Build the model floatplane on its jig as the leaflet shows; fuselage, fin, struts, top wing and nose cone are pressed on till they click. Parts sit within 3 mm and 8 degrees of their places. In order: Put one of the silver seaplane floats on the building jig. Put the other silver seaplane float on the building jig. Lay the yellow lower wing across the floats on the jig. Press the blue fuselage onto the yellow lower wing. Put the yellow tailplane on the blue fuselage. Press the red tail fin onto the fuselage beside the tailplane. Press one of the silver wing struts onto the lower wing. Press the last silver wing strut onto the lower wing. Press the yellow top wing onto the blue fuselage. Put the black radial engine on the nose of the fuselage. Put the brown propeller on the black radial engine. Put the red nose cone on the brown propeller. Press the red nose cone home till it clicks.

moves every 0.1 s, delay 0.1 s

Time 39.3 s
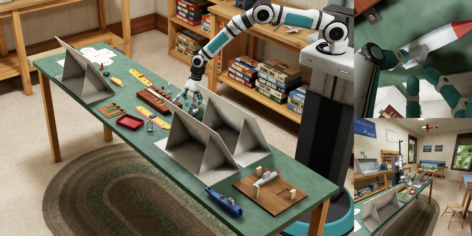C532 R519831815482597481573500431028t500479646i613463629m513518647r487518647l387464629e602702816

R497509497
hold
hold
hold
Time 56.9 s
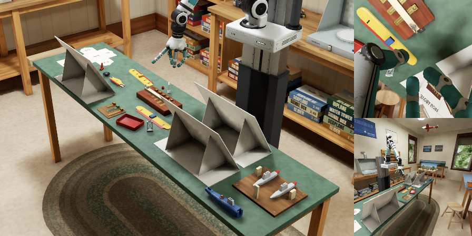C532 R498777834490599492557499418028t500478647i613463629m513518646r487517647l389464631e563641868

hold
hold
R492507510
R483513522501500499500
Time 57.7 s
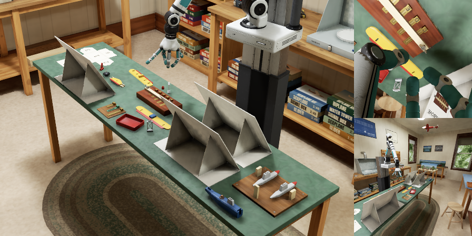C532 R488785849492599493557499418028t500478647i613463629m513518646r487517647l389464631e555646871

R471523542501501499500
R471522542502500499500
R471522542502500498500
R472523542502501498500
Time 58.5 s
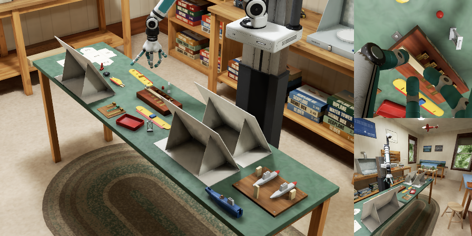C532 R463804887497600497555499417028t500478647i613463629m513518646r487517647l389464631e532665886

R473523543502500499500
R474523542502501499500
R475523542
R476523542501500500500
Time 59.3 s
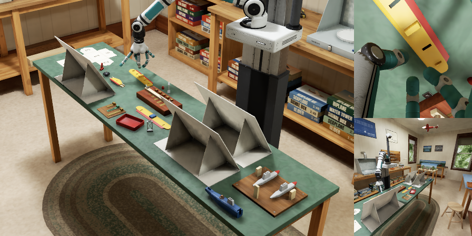C532 R444822922500600499554499416028t500478647i613463629m513518646r487517647l389464631e519694904

R496515511
R501515504
R501510500
hold
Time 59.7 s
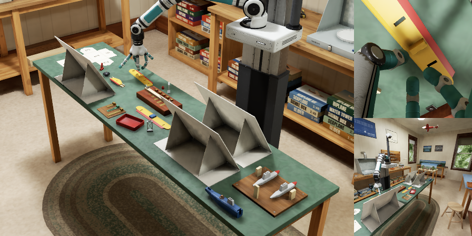C532 R442827927500600500554500416028t500478647i613463629m513518646r487517647l389464631e518702907

hold
hold
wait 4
R502509499
R504517499
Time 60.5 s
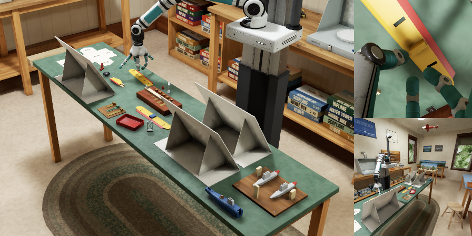C532 R442828927500600500554500416028t500478647i613463629m513518646r487517647l389464631e518702907

R505521500
R504520500
R502520499
R501519499
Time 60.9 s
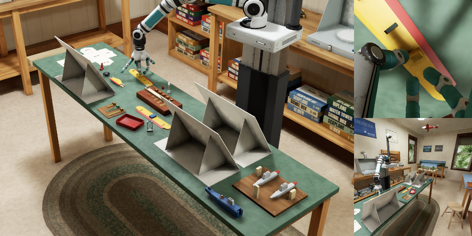C532 R445836927500600500554500416028t500478647i613463629m513518646r487517647l389464631e518707908

R500514499
R500509499
R499505499
hold
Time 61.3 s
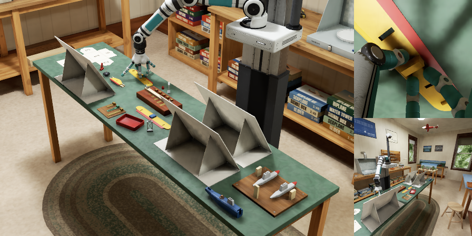C532 R445841927500600500554500416028t500478647i613463629m513518646r487517647l389464631e517711908

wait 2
Rt500504500m498497500r503497500l499499498
Rt500505500m497496500r503496500
Rt500505500m497496500r503496500
Rt500505500m497496500r503495500l497499497
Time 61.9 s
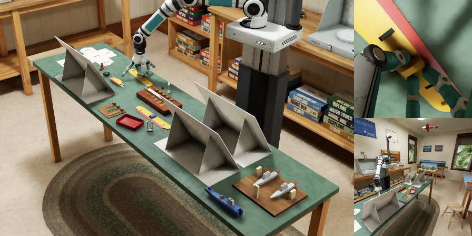C532 R445841927500600500554500416022t500481647i613463629m512516647r489515647l390464632e517712908

Rt500505500m497496500r503496500
Rt500505500m497496500r504495500
Rt500501500m497496500
Rt500505497i499500500m497496498r503496497
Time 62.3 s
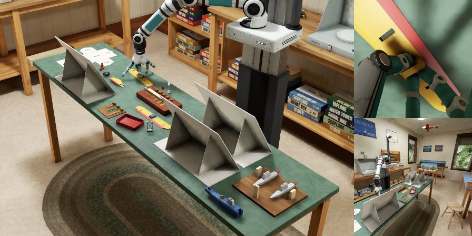C532 R445841927500600500554500416013t500486647i613463629m509512647r492512648l391464632e517712908

Rt500515491i496501504m492489492r508488491l499500499
Rt500524483i494502505m488483486r512482485l502501502
Rt500526481i494502505m488482484r513481484l505502504
Ri493502506m488482485l506502505
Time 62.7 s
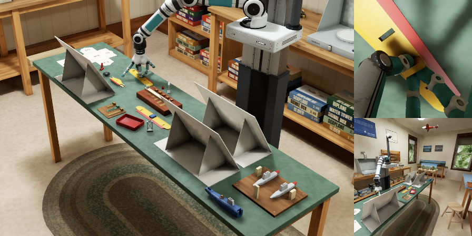C532 R445841927500600500554500416008t500487646i611464631m506510646r493510646l392465633e517712908

Ri495502504m489482486r512481485l506502504
Ri497501502l506502504
hold
R499496499i498501501l506502504
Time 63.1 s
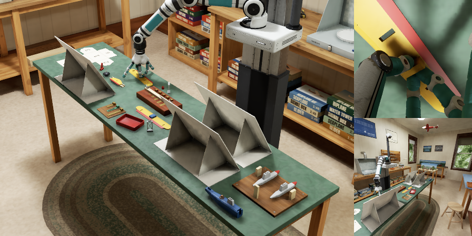C532 R445841927500600500554500416008t500488646i601467639m506510646r494510646l399467639e517712908

R499488499i496501502l506502504
R500483498500501500500i496501503r511480485
R502483495500503500500i495502503m490481486
R505483491500506500500
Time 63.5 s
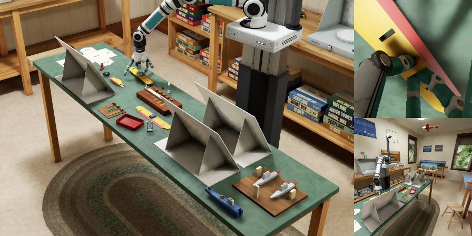C532 R445837927500600500554500416008t500488646i598468641m506510646r494510646l405469643e518708908

R509481486500510499500i500500499
R513478481500513499500i499500500
R516475477500516500500i498501501
R519473475500518500500i495501502
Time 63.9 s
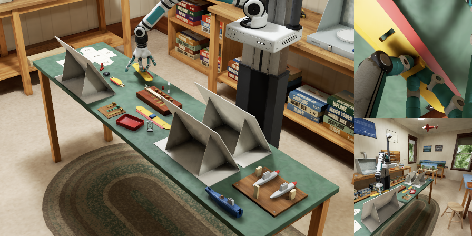C532 R449828921500600500542500409008t500488646i595469643m506510646r494510646l406469644e519696905

R520473473500519499500
R521475472500519499500
R523476470500518499500
R526478467500518499500
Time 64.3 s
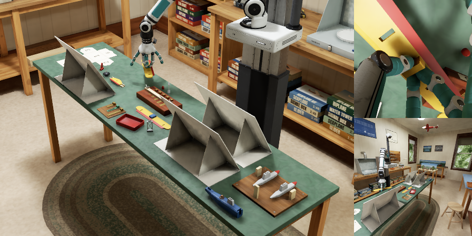C532 R458816910500600500515500401008t500488646i590471645m506510646r494510646l406469644e524679899

R528479465500518500500
R530481464500518500500m491481486r510479485
R531481463500519499500
R531482462500519499500
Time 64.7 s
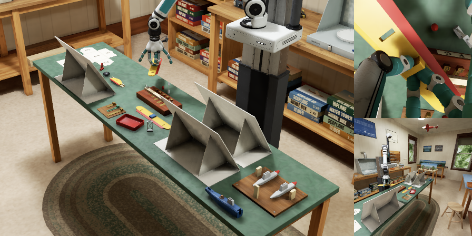C532 R470806896499600500487500401008t500488646i590470645m506510646r494510646l406469644e532665891

R532482462500518499500
R533482461499518499500
R533483461499518499500
R533484461500518499500
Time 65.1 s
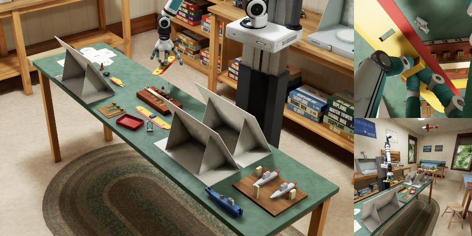C532 R485798880499600500460500408008t500488646i590470645m506510646r493509646l406469644e542654883

R533484461500518499500
R533484461500518500500
R533484461499518500500
R533484460499518499500
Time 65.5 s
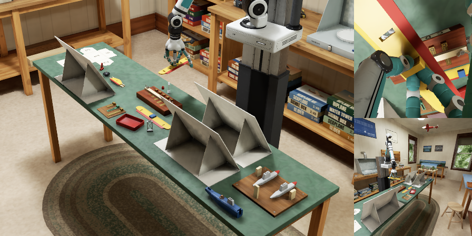C532 R500790863499600500437500423008t500488646i590470645m506510646r493509646l406469644e554645875

R533485460500518499500
R533485460500518499500i499501501m492480486r509479485
R533485461499517499500
R533485461499517499500
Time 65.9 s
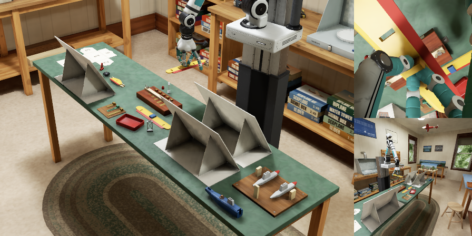C532 R515783846499600500418500443008t500488646i590471645m506510646r493509646l406469644e567639870

R533485460500518499500
R533486460500518499500
R533486460499517499500
R532486461499517499500
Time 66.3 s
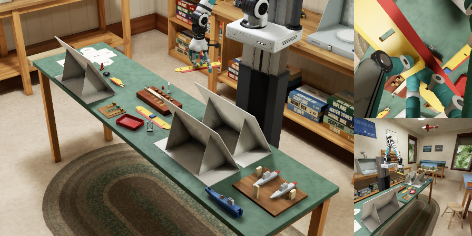C532 R530776830499600500406500467008t500488646i589471646m507510646r493509646l406469644e578635867

R531486462499516500500
R527488466500514499500
R522490471500512499500r508478485
R518493476499510499500
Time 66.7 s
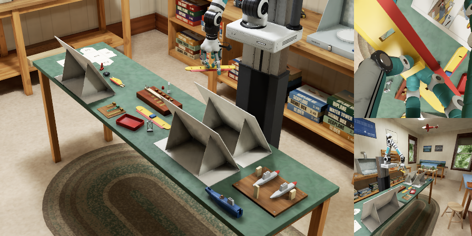C532 R545770814499600500401499490008t500488646i589471646m507510646r493509646l406469644e586634866

R515494480499508499500
R510496487500506499500
R503499493
R499501498
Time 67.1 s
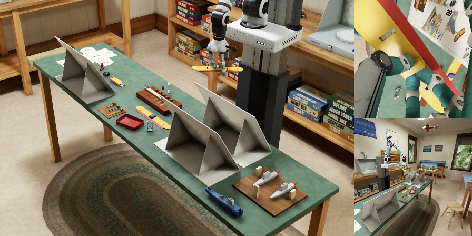C532 R552767806500600500400500502008t500488646i589471646m506509646r493509646l406469644e589633865

hold
hold
Rm493480486r508478485
hold
R498501499
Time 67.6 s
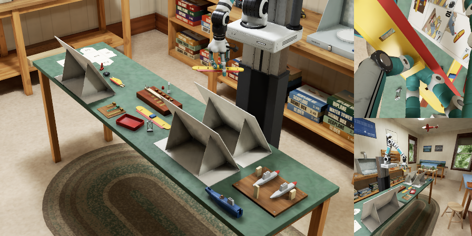C532 R552766806500600500400500503008t500488646i589471646m507509646r493509646l406469644e589633865

hold
R498502499
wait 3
B503504500
B508511500
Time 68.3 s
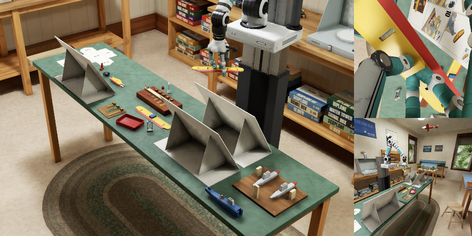C532 R552767806500600500400500503008t500488646i589471646m507509646r493509646l406469644e588634864

B513519500
Rm494479487r507478486 B518526500
R499501498 B524533501
B528540501
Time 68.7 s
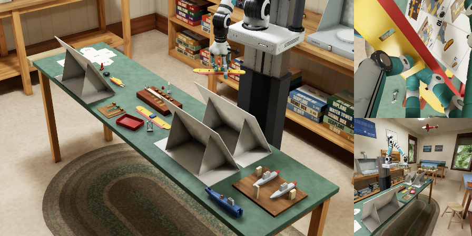C532 R554767797500600500400500503008t500488646i589471646m507509646r493509646l406469644e590634855

B531545500
B534549500
B537552501
B539555501
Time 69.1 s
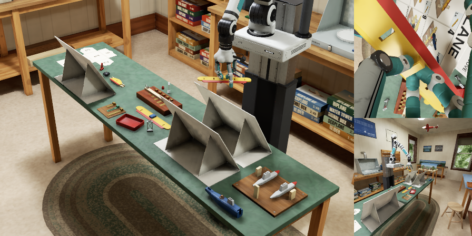C532 R559767774500600500400500503008t500488646i589471646m507509646r493509646l406469644e595634833

B540556501
B540556501
B539555501
B537553500
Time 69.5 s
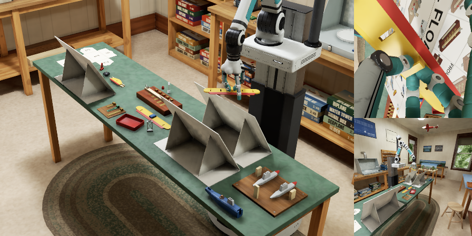C532 R565767745500600500400500502008t500488646i589471646m507509646r493509646l406469644e601634804

B535550500
B532546501
B529540501
B524534500
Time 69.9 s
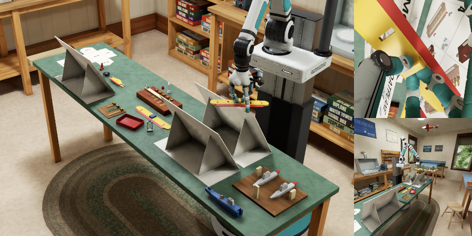C532 R571767718500600500400500502008t500488646i589471646m507509646r493509646l406469644e607633778

B519527500
B514520500
Rt500526482m495480487r506478486 B509513500
hold
